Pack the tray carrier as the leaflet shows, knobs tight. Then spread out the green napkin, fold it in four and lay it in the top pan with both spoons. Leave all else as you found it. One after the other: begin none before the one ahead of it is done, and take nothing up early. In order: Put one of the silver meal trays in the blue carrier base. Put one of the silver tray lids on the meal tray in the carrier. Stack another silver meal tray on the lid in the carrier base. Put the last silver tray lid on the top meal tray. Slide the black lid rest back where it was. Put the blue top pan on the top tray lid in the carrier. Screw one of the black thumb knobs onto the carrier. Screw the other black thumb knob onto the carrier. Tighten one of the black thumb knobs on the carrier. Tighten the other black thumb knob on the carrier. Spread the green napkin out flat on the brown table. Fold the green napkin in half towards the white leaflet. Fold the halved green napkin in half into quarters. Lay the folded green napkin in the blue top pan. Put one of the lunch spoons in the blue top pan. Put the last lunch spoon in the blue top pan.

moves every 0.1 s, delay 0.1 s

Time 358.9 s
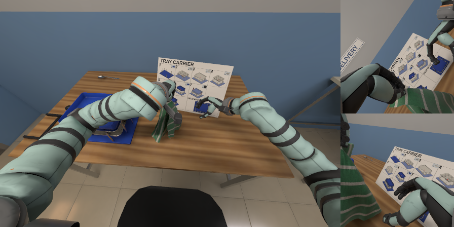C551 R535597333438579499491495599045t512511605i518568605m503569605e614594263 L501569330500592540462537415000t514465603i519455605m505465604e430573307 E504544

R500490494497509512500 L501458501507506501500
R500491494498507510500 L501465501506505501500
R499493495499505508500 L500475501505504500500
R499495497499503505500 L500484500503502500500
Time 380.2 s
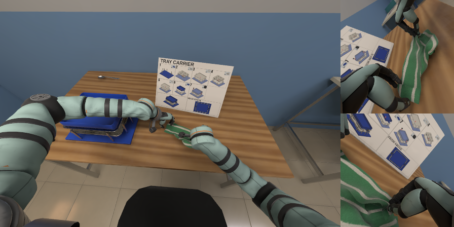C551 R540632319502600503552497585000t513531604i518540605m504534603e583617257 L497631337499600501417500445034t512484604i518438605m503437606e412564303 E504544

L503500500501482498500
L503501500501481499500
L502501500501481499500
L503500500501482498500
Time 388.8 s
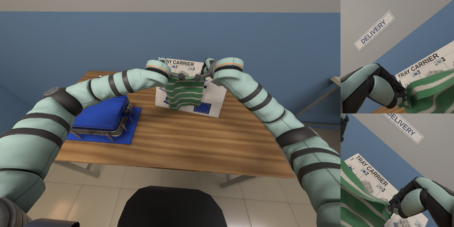C551 R540574371490588547509454588000t512531604i517540605m504534604e597579290 L497574374511585552518550415000t512474604i517463604m504463605e424560309 E504544

L500498499500483500500e526506504
L500498498501483500500
L500498498501483501500
R500498499 L500499499500483501500
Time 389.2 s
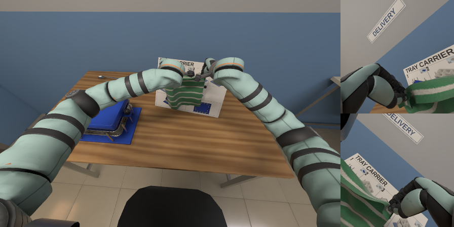C551 R540574371490588547509454588000t512531604i517540605m504534604e597579290 L497574374496585553541550424000t512474604i517463604m504463605e438565311 E504544

L500499499500484500500
R501498498 L499499499500486500500
L499499499500491501500e515502499
hold
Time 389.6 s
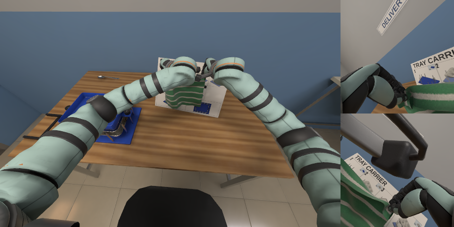C551 R540574371490588547509454588000t512531604i517540605m504534604e597579289 L496574374485585551555550433000t512474604i517463604m504463605e448568310 E504544

R499498499 L499498498501499500500
hold
hold
hold
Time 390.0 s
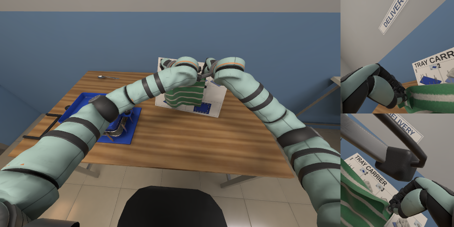C551 R541574371490588547509454588000t512531604i517540605m504534604e598579290 L496574374484585551556550434000t512474604i517463604m504463605e449568310 E504544

hold
hold
L498498498
hold
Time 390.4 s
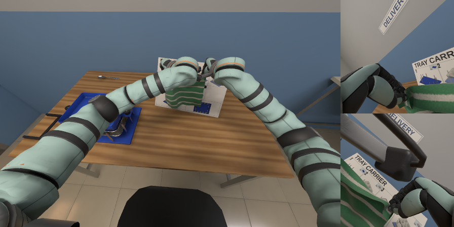C551 R540574371490588547509454588000t512531604i517540605m504534604e598579290 L496574374484585551556550434000t512474604i517463604m504463605e448568310 E504544

hold
hold
hold
hold
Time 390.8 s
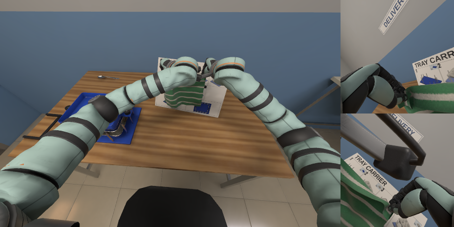C551 R540574371490588547509454588000t512531604i517540605m504534604e598579290 L496574374484585551556550434000t512474604i517463604m504463605e448568310 E504544

hold
hold
hold
R498503495498500500500 L499503495498501499500
R498509490496500500500 L498509490496502498500
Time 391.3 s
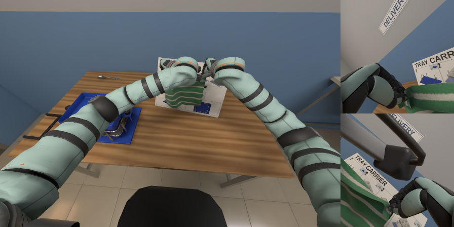C551 R540574371490588547509454588000t512531604i517540605m504534604e598579289 L496575374485585551556550434000t512474604i517463604m504463605e448569310 E504544

R498516483492499499500 L497516483493504497500
R497523478488499498500 L496522478491505495500e487519493
R497526476487500498500 L496526475490506495500e486521492
R497527475487500498500 L496527474490506495500e486522490
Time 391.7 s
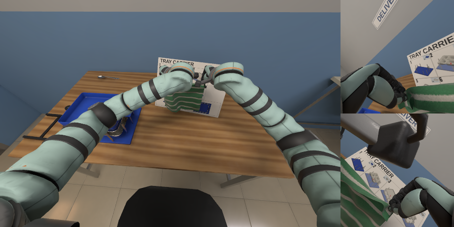C551 R540584363491593534508466594000t512531604i517540605m504534604e598583287 L495584366493591542554539425000t512474604i517463604m504463605e443578306 E504544

R497527475487500498500 L496528475489506495500e486521489
R498528476486500498500 L497527475489506495500e486519489
R498528475486499498500e501506496 L497527475489506494500e486518489
R498527475487499498500m500497498 L496527475489506494500e485517489
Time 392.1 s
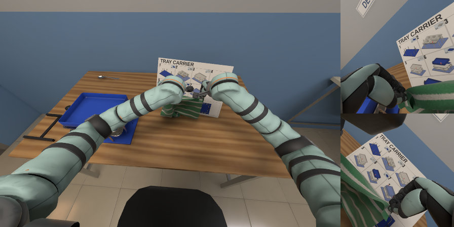C551 R539597352494599515507486599000t512532604i517540605m504534604e599587284 L495597355504596527548522415000t512474604i517463604m504463605e437588301 E504544

R497527475487500498500 L496527475489506496500e485514488
R497527475487500499500 L497527474488507497500e487512489
R498525475487500499500 L497524475487507498500
R498523475488500499500 L497523476487507500500
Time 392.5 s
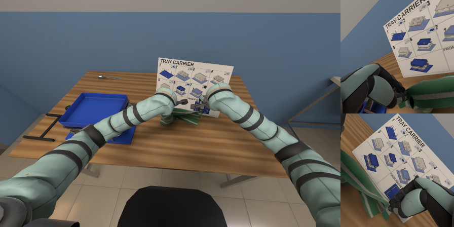C551 R538610340496600496506505600000t512532604i517541605m504534603e599590282 L494610343512599509540504408000t512474604i517463604m504463605e431594296 E504544

R498522476489500500500 L498522476487508501500
R498522475489500500500 L499521475486510502500
R499522474489499500500 L499520475486510503500
R498521475489499500500 L498521476486509504500
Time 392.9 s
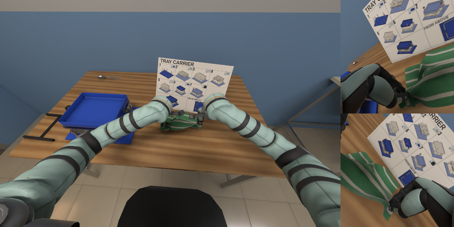C551 R538620329497598479506522597000t512532604i517541605m504534604e600594278 L493620332510599487527485405000t512474604i517463604m504463605e428598292 E504544

R498521475489500500500 L498521476485510504500
R498520474490500500500 L498521475485510503500
R498517474492500500500 L498518475488509502500
R498514476493500500500t503517493 L498514476490509501500
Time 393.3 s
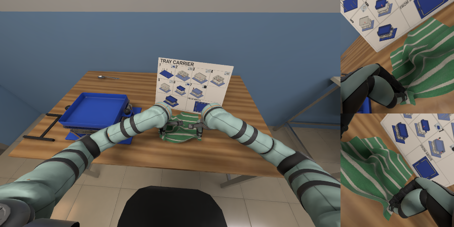C551 R537630317497593464505536593000t512533604i517541605m504534604e601597274 L492630320501594465515466407000t512474604i517463604m504463605e427600289 E504544

R499511476494500500500 L498510476493508499500
R499508477495500500500e502506491 L498507477495507498500
R499506477496500500500e502506491 L498506478496507498500
R498504478497500500500e503505491 L498505478497507497500
